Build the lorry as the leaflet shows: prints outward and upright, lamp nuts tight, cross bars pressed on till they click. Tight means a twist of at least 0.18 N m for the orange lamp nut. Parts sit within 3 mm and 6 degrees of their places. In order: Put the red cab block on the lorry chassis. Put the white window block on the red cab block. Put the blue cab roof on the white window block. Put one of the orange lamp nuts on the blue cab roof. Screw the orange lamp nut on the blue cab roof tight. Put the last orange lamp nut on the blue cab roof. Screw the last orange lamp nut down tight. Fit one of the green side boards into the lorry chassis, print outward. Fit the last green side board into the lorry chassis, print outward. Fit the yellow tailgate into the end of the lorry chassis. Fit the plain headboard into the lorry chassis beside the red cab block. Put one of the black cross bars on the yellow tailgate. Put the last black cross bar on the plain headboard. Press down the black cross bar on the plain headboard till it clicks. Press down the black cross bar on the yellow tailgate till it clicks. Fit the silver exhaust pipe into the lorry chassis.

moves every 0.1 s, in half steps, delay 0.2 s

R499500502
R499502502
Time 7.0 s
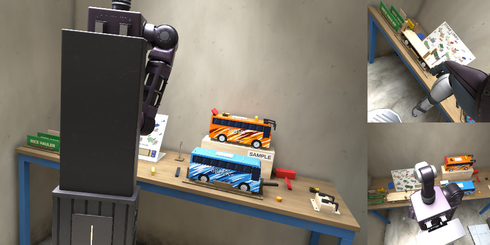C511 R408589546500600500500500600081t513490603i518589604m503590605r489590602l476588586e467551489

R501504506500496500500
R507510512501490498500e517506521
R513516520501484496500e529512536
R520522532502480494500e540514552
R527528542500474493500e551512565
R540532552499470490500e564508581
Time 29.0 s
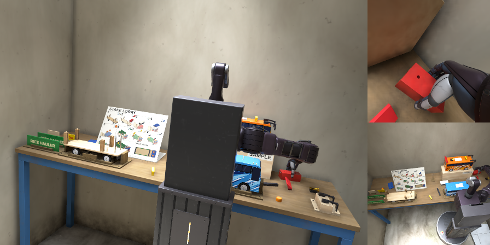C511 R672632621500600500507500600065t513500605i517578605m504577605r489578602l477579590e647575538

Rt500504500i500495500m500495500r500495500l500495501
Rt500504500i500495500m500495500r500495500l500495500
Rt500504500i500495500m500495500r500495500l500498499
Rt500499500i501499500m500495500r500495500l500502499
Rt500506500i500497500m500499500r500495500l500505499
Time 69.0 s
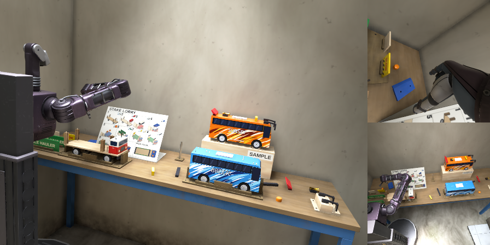C511 R359587668515597518451491587055t513493604i513585605m505537562r492534556l483533550e422535607

hold
hold
hold
hold
R498500499
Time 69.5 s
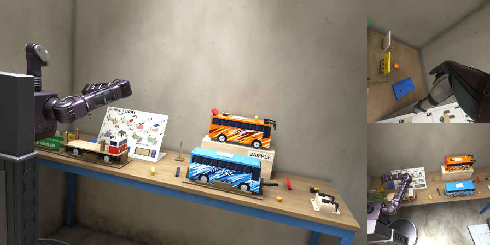C511 R359587668515597519451491587055t513493604i513585605m505537562r492534556l483533550e423535607

R496502502499506502500
R496508507497516505500
R497516512494530508500
R497524519492544512500
R495530523491552513500
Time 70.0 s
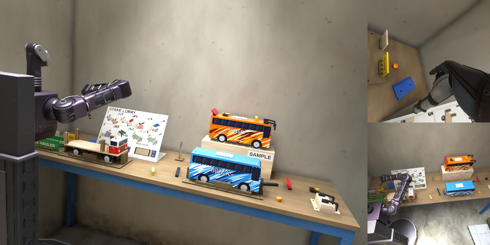C511 R359590670513598514464492593055t513493604i513585605m505537562r492534556l483533550e421536609

R492532523493556514500
R492534523495558516500e461512534
R490534522497560515500e450492532
R491534521500560512500e438472529
R491534521502560511500e432468527
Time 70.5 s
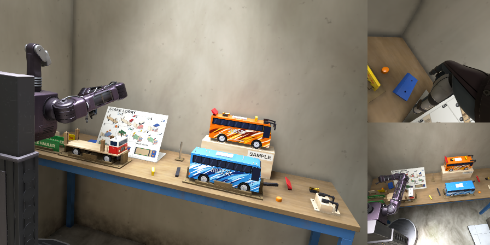C511 R358597675505600504508495600055t513493604i513585605m505537562r492534556l483533550e412539618

R493534522503560509500e436486528
R494534520503560509500e438500529
R497536519503560509500e439506527
R497534519506560509500e439506524
R500532519507560507500e440510523
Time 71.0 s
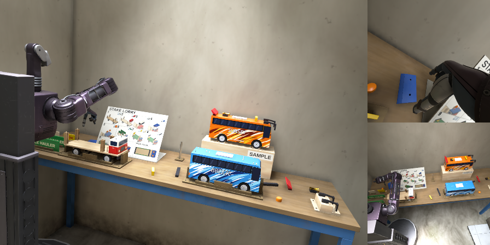C511 R357607681497600506562497579055t513493604i513585605m505537562r492534556l483533550e396535625

R501532517507560507500e441516521
R502534518509560508500e449526519
R503534517510560507500e458542520
R505536515509558504500e457544517
R505540515509556504500e452540514
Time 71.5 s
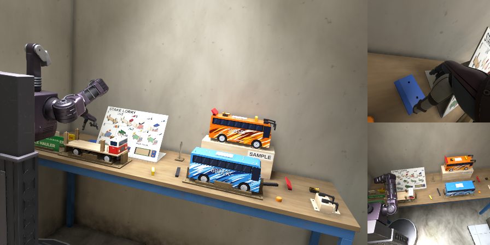C511 R357615686496599514591498542055t513493604i513585605m505537562r492534556l483533550e383541630

R506544513508546503500e451538513
R503544509506534502500e463538509
R502540504504520501500
R500526500
R499512497
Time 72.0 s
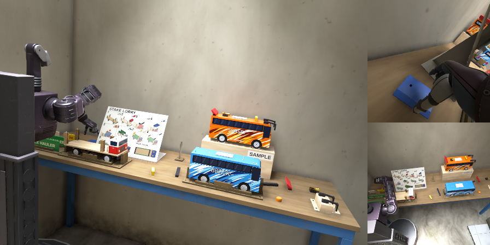C511 R359627689500598521600499506055t513493604i513585605m505537562r492534556l483533550e373551633

R499504497
hold
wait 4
R501498498
hold
hold
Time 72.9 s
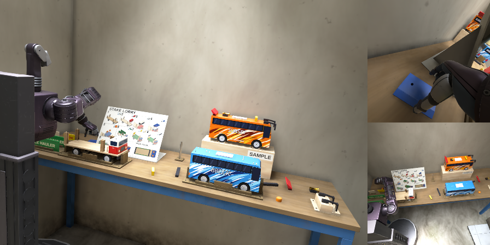C511 R359628689500598521600499506055t513493604i513585605m505537562r492534556l483533550e373552633

hold
R497512498
R497528498500502500500
R497544498
R498548499e498546503
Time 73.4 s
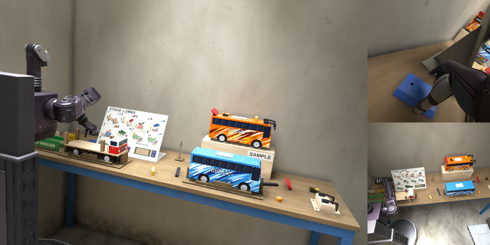C511 R359631689500598521600499505055t513493604i513585605m505537562r492534556l483533550e373554634

R498540499e501542503
R499528497
R498514499
hold
R498506499
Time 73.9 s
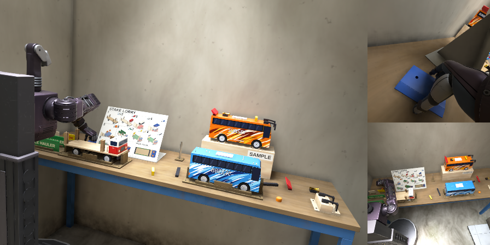C511 R359638689500598521600499505055t513493604i513585605m505537562r492534556l483533550e373562634

R498506499499502497500t500504500i500496499
Rt500509498i499490493
R497508498t500514491i499488489
Rt500516488i500489487
Rt500513492i501495497
Rt500509503i501494506m500500499r500500499l500500499
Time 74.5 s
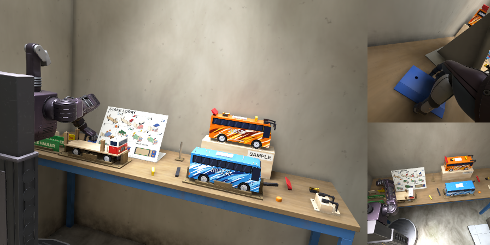C511 R359639689500598521600499505041t514502598i512576595m505537562r492534556l483533550e372563634

Rt499503509i501490507m500500497r500500497l500500498
Rt499504508i501486502
Rt499510499i501485494m500500497l500500498
Rt499512494i501485493m500500497r500500498l500500498
R494512501t499514494i501486494r500500498
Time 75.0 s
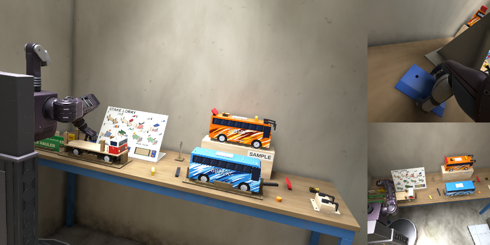C511 R359638689500598521600499504040t514503602i513575599m505537559r492534553l482533548e373562634

R496508499
Rt500513497i502483498m500500498r500500498l500500498
R500508500
Rt500515497i503480497m500500498r500500498
R498508499
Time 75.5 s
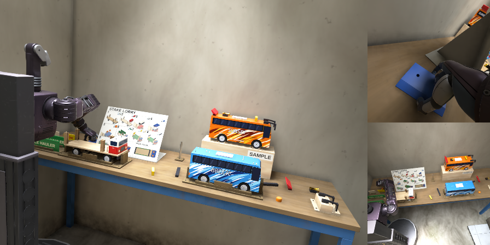C511 R359639689500598521600499505040t514504598i512576595m505537556r492534550l482533545e372563634

Rt500518498i502480497m500500498r500501498l500501499
hold
hold
Ri502482497m500501499r499501499l500501499
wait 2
R496500499
R496490499
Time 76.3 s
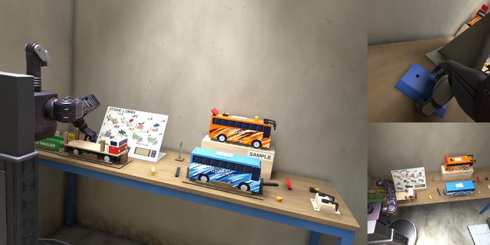C511 R359639689500598521600499504041t514502597i513575595m505538553r491536547l482535543e372563634

R497480498
R499472497500498500500
R499468494500490500500
R497466493498478499500
R494466491497462501500t502520498r500501499e544468495
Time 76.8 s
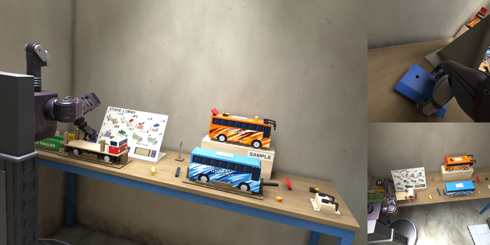C511 R359634689500598521600498509042t513502598i513574595m505538553r491536547l482535543e374559634

R492466487497450501500e558470492
R491466485496444499500e560470489
R488466485496444499500e549464487
R487468484496444499500e540460486
R484466485496444499500e540458483
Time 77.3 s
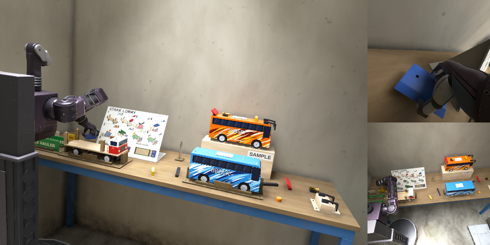C511 R356626686492598515586499551042t513502598i513574595m505538553r491536547l482535543e386551632

R485466486496452499500e539474485
R488472490496462499500
R491478492497474501500t503520498i501484497
R492486494498484499500
R495492497
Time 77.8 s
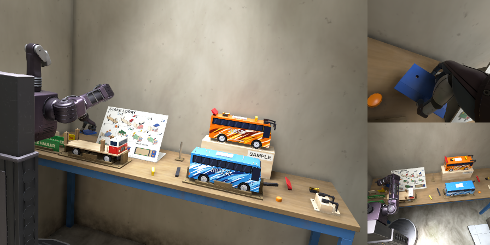C511 R354619683488599509564501577042t514501598i513574595m505538553r491536547l482535543e394544628

hold
R498498499500500500500
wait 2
R498496499
R498486499e502486501
R498470499t500521498i502484498e502470501
